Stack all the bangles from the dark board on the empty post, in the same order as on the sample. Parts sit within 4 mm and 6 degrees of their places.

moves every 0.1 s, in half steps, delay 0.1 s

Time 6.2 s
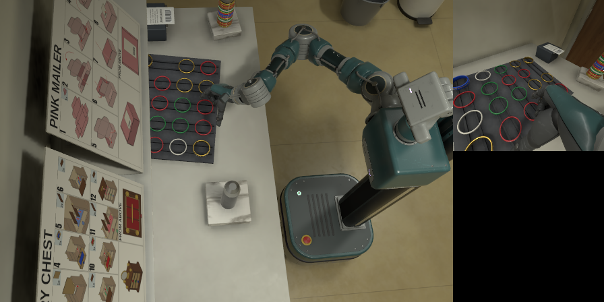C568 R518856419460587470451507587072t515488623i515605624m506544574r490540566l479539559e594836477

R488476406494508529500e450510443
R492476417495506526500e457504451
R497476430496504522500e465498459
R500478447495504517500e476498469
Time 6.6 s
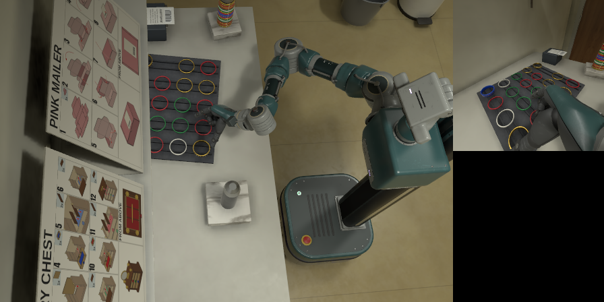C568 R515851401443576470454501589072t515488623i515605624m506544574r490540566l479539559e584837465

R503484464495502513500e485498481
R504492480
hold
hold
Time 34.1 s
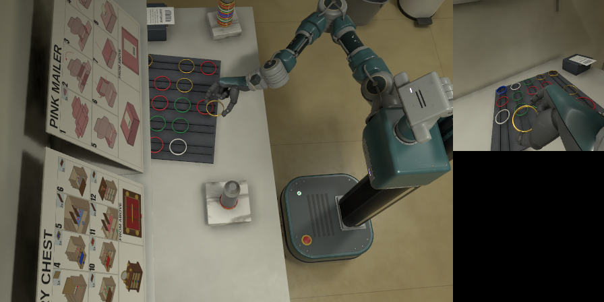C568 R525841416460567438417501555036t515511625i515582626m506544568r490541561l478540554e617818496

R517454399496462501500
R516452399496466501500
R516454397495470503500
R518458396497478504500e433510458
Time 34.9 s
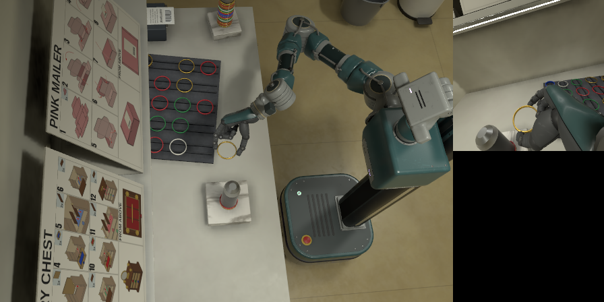C568 R533824372480565426404500526036t514512624i515582626m506544568r490542560l478540554e587824475

R519484402
R516494416e450504431
R515504434e466502444
R510512457e482506466
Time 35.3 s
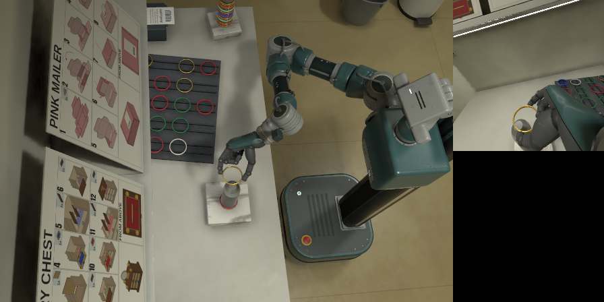C568 R536823354480565426404500526036t514512624i515582626m506544568r490542560l478540554e575825458

R507516475
R504512489
hold
hold
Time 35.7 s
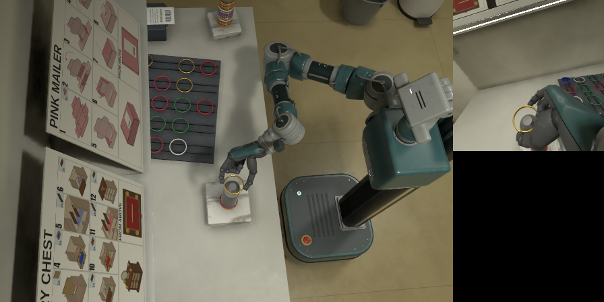C568 R536825351480565426404500527036t514512624i515582626m506544568r490542560l478540554e574827455

hold
R501510496
R499522496
R501534496
R502544498
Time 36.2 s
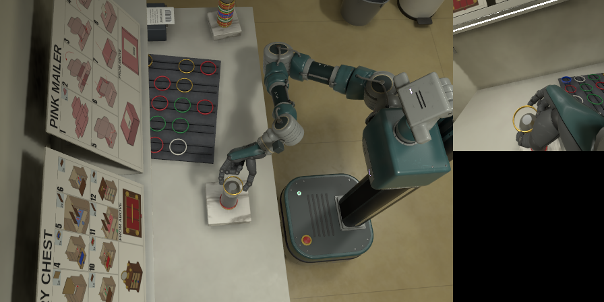C568 R536828350480565426404500526036t514512624i515582626m506544568r490542560l478540554e575829456

R504554501
R504564503t501504500
R504572503e523534517
R502574500500498502500e524532515
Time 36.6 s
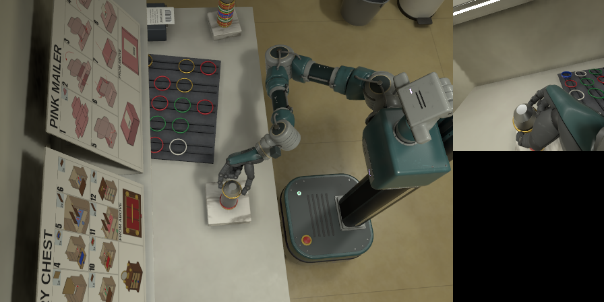C568 R536843351480564426404500526036t515511624i515582626m506544568r490542560l478540554e579837458

R502570498e524534511
R502564498e523532507
R502556498e519526506
R502550498e515522505
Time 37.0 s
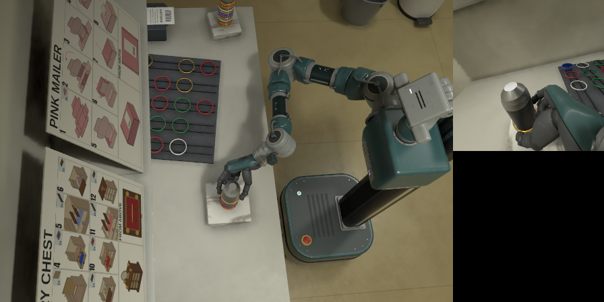C568 R536856351480564426403500526036t515511624i515582626m506544568r490542560l478540554e583843460

R502540498
R502532498
R502522498
R502514498
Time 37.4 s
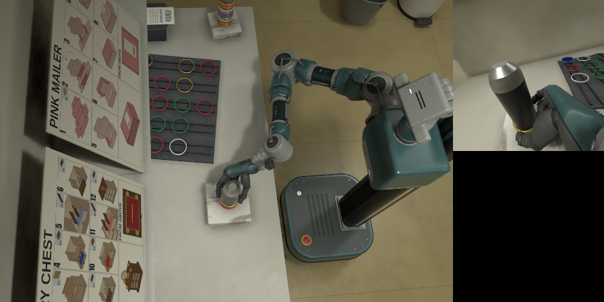C568 R536864351480564426403500526036t515511624i515582626m506544568r490542560l478540554e586847460

R502506498
hold
R502500498
hold
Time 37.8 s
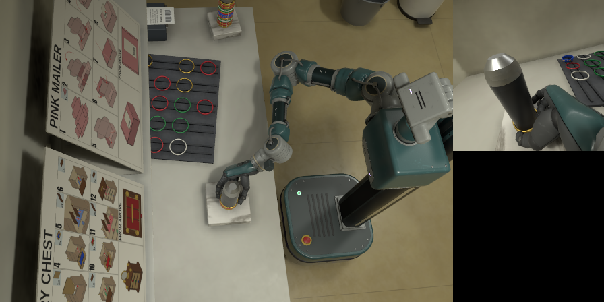C568 R536865351480564426403500526036t515511624i515582626m506544568r490542560l478540554e586847460

hold
hold
R502498500t500502500i501498500
R504498503t499500500i500499500
R503500505t500499500i500501500
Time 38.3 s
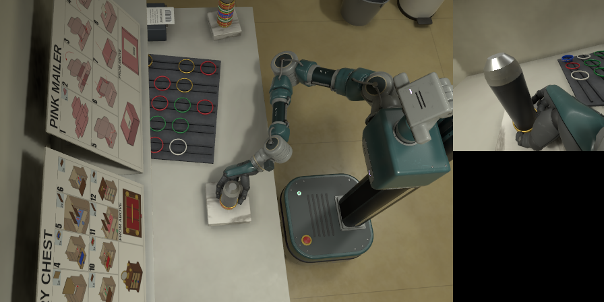C568 R536865351480564426403500526036t515511624i515582626m506544568r490542560l478540554e586847460

R505500507t500498500i499502500
R508494514t500498500i500503500
R510486524t500497500i500503500
R512480543t500492500i500508500m500500502r500500502l500500502
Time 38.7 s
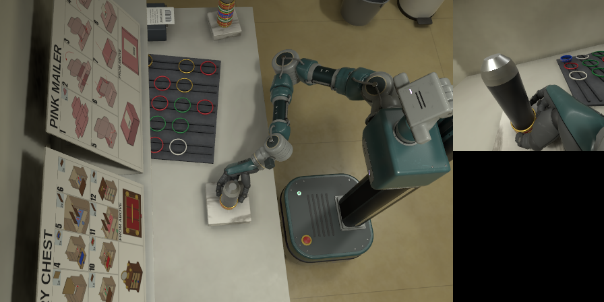C568 R537865354480564426403500526040t515509624i515585626m506544568r490542560l478540554e588846464

R513472558500502500500m500500504l500500503e525464558
R498470573502508500500m500500505r500500503e527456560
R475472577502514498500m500500504
R445482565503522496500r500500502l500500502
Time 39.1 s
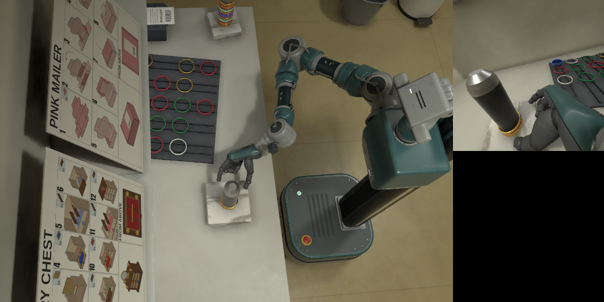C568 R537859368477565427404500530050t515502624i514592626m506543572r490542562l478540557e593839475

R421492550503528496500r500500502
R408498541505532497500m500500501e479496482
R409498539504536499500r500499501e472496474
R413498538504538499500r500499501l501499501e470498468
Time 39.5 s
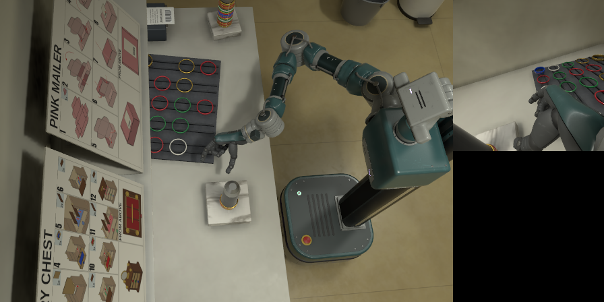C568 R519857379465567435413501549051t515502624i514592626m506543574r490542565l478540558e590837472

R415498537505538497500e468502463
R415498537505536497500r500499501e467500461
R413500538504536499500e466498457
R411498540504536499500e464496452
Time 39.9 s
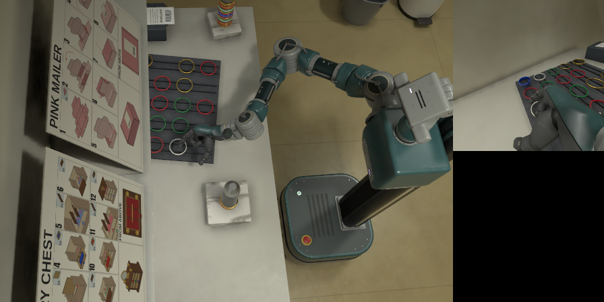C568 R500858388450570448429502570051t515502624i514592626m506543574r490540566l479539559e583837464

R411498538504534499500e465494450
R416508535504528499500e469496451
R426520533504522499500e474498456
R449536523502514498500
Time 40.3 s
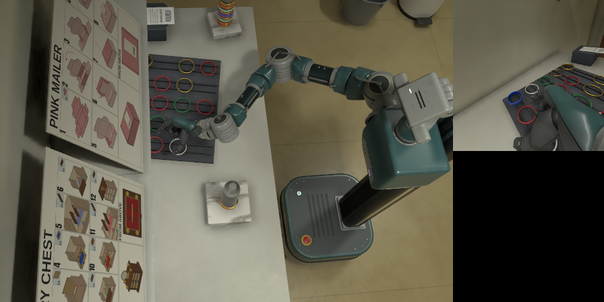C568 R478860398441572464448500585051t515502624i514592626m506543574r490540566l479539559e576836454

R471544513500508500500
R489540504
R498528502
R502516498
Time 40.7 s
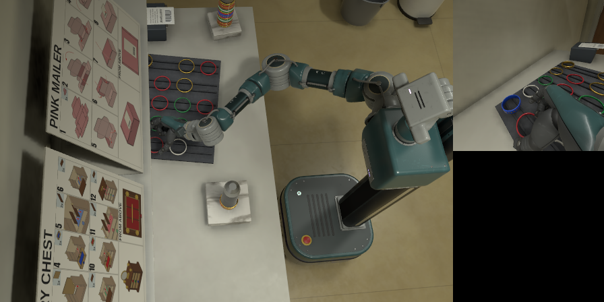C568 R474867400440572466451501587051t515502624i514592626m506543574r490540566l479539559e576839451

hold
hold
hold
R502512500502500500500t500506500i500497499
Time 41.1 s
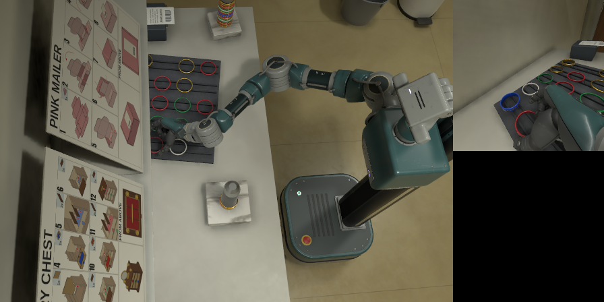C568 R474869400440572466451501587051t515502624i514592626m506543574r490540566l479539559e576839451

R502526500i500491499
R502530500t500506500i500490500
R502522498t500505500i500494500
R502512498t500505500i500497500
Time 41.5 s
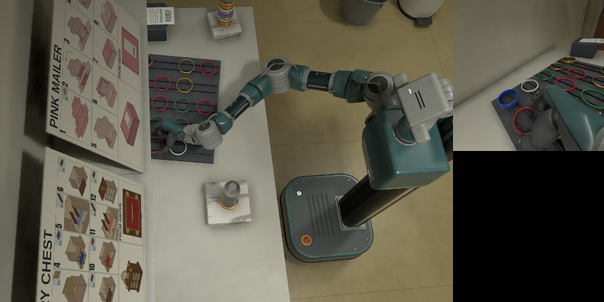C568 R474875400440572466451500587039t515509624i515582625m506543574r490540566l479539559e577841450

Rt500501500
Rt501504500i501494500m500500498r500500498l500500499
Rm500500497r500500497l500500497
Rt500505500m500500497
Rt499506500i500495500m500500497r500500497
Rm500500497l500501498
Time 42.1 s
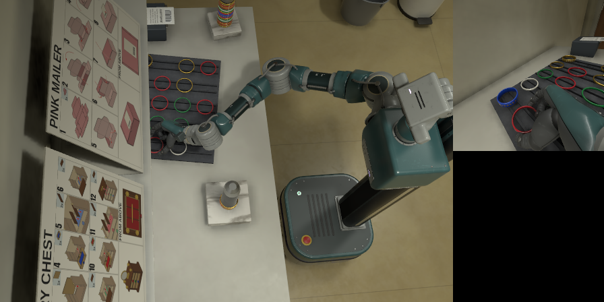C568 R474875400440572466451500587037t515510624i515580625m506544570r490540562l479539556e577842450

Rt500506500m500500497r500501498
R502496498
R502484498e495486503
R505468497r499501499l500500499
R509448494500496502500
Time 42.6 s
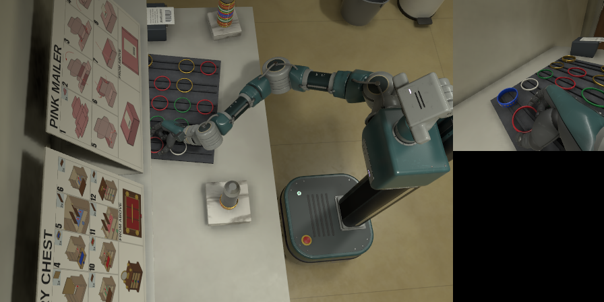C568 R474872400439572466451500587036t515510624i515580626m506544568r490541561l478540555e576840451

R517432487500492502500
R531418476500486502500
R548416462498480502500e501472527
R562422453498476502500e504474529
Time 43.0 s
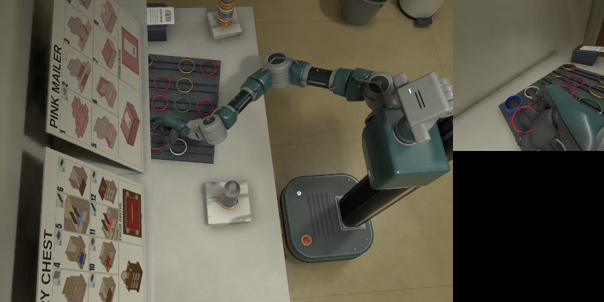C568 R480856395442571460443500582036t515510624i515580626m506544568r490542560l478540554e576835456

R567430448498472502500e507480526
R570436444498470502500e508482524
R570436444496468501500e506480522
R570436444495466503500e506482520
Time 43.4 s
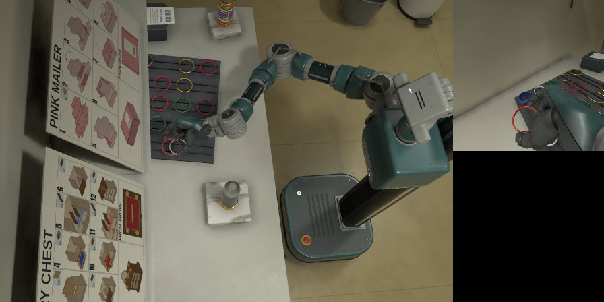C568 R493844385450570449429500570036t515510624i515580626m506544568r490542560l478540554e578830461

R572438443495464503500e505482517
R573442441495466503500e502482513
R575446439496466501500
R577452438498468502500
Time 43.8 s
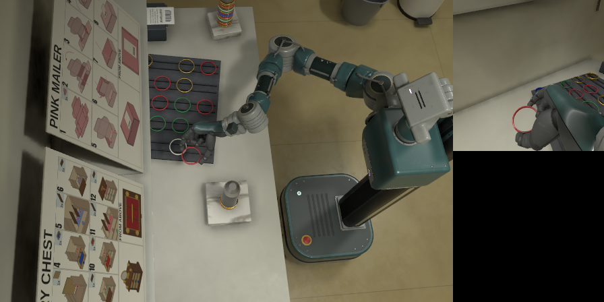C568 R511829371465567434412500548036t515510624i515580626m506544568r490542560l478540554e578827463

R580458436497470504500
R578470436498476502500
R573480439498480502500e487496481
R563494447498484502500e489498482
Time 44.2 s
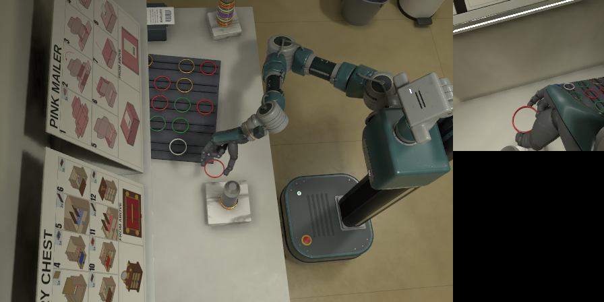C568 R526823359475565428405500532036t515510624i515580626m506544568r490542560l478540554e575825459

R553504457498490500500
R536512472500494500500
R521516484
R509512494
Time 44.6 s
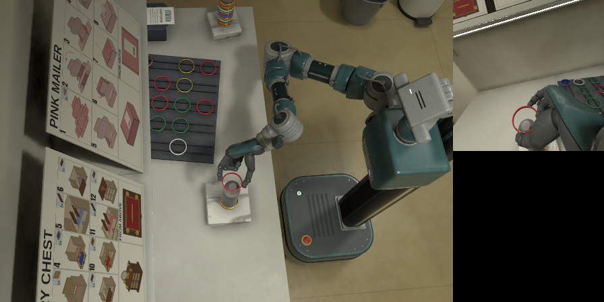C568 R536824351480565426403499526036t515510624i515580626m506544568r490542560l478540554e574827456

hold
hold
R501510496
R499520494
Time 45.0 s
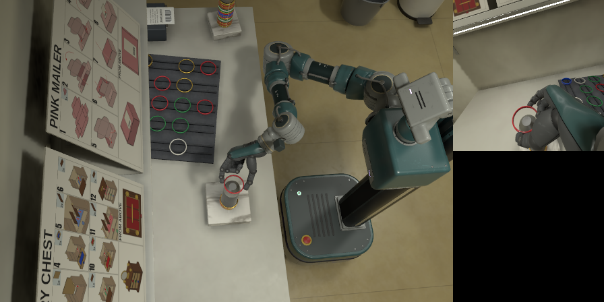C568 R536826351480565426403499526036t515510624i515580626m506544568r490542560l478540554e574828456

R499532496
R500542498
R502554500
R504562501e520530514
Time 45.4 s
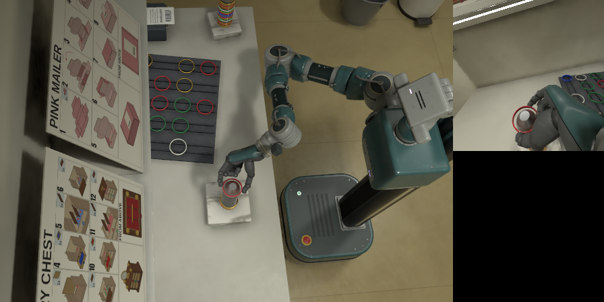C568 R536835351480565426403499526036t515510624i515580626m506544568r490542560l478540554e577833457

R504568501498502500500e522532514
R504572499
R502568498
R502562498
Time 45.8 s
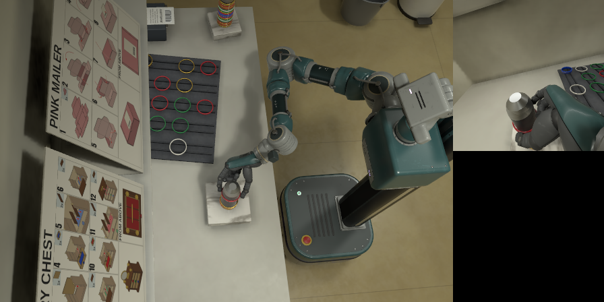C568 R536850351480564426404500526036t515510624i515581626m506544568r490542560l478540554e581841459

R502554498
R502548498
R502538498e511510506
R502530498e507506505
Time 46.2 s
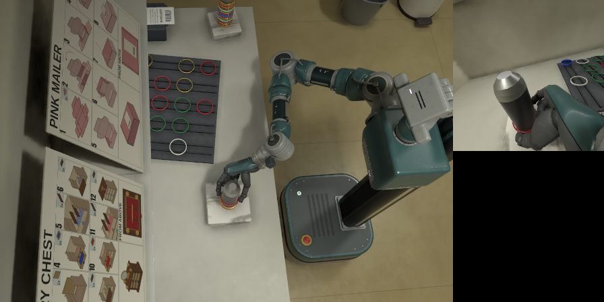C568 R536860351480564426404500526036t515510624i515581626m506544568r490542560l478540554e585846459

R502522498
R502516498500500498500
hold
hold
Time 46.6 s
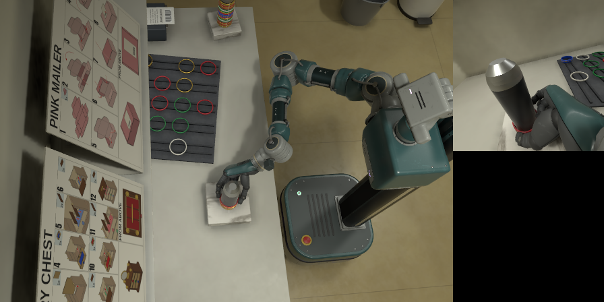C568 R536864351480564426404501526036t515510624i515581626m506544568r490542560l478540554e585847460

hold
R502500500t500503500i500497500
R504500503t499500500i500499500
R503500505t500499500i500501500
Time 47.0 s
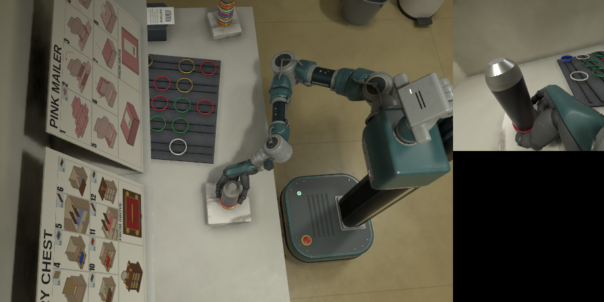C568 R536864351480564426404501526037t515510624i515581626m506544568r490542560l478540554e586847460

R505498507t500498500i500502500
R508492514t500498500i500503500
R509486526t500497500i500503500
R507478546t500492500i500509500m500500502r500500502l500500502
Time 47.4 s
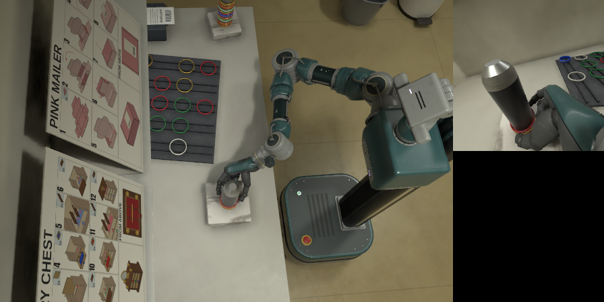C568 R537863355480564426404501527041t515508624i515584626m506544568r490542560l478540554e587846464

R504472562t500494500m500500504r500498503
R485476577502510500500m500500505r500499505e531462559
R465484585502524498500m500500504r500499503l500500502e526466546
R451492582502532498500r500500502e519476530
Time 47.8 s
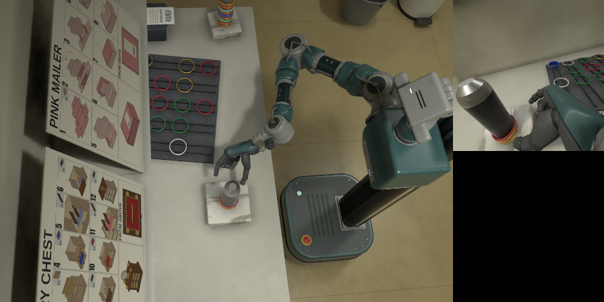C568 R533858371474565428406501534050t515502625i515592626m506543573r490540565l478540557e593839475

R447498575505536497500r500500501
R449498565505538497500r500500501l501500501
R452500560504538499500
R454498558504538499500
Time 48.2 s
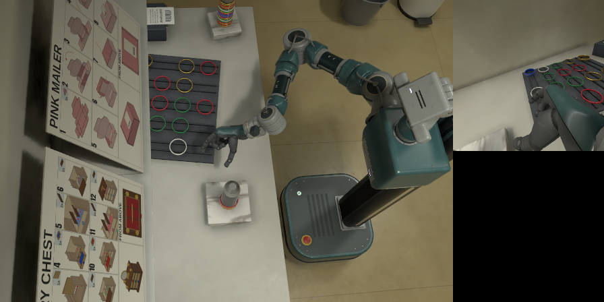C568 R521858386458567439419501558051t515502625i515592626m506543574r490540566l478540558e594838476

R456498557505538497500l500499501e487496491
R454498556505538497500e484496487
R454498556504538499500e485498485
R452498560504538499500l501500501e483500482
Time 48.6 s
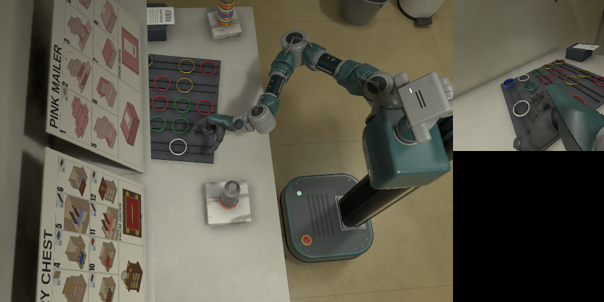C568 R511858400444570455438501578051t515502625i515592626m506543574r490540566l478539559e591837473

R449500563502538498500e483498484
R447508565503536496500
R449518563504530499500
R463534546504520499500
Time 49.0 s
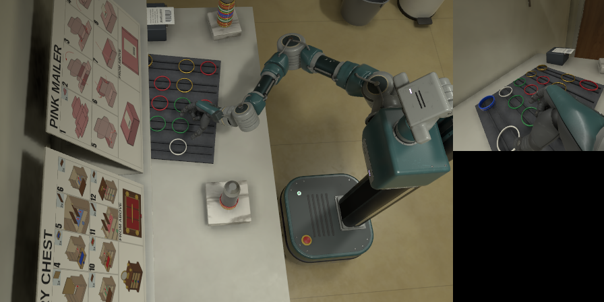C568 R498860415436572472460500592051t515502625i515592626m506543574r490540566l479539560e588837470

R478546528502512498500
R492542511500506500500
R500530502
R502516498
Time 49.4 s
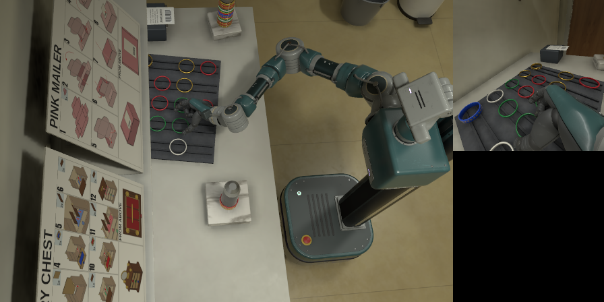C568 R495869419435572476465500594051t515502625i515592626m506543574r490540566l479539560e589841469

hold
hold
hold
R502512498t500505500i500496500e500498500
R502526498t500510500i500490500
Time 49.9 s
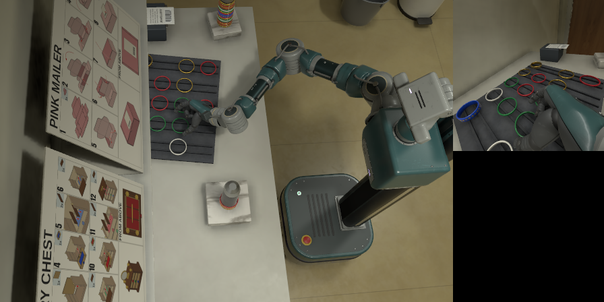C568 R495869419435572476465500594050t515502625i515592626m506543574r490540566l479539560e589841469

R502528498t500502500i500498500
R505522497t501504500i501496500m500500498r500501498l500500498
R502510498t500502500m500500501r501500500l500499500
Ri500497500m500500501r500500501
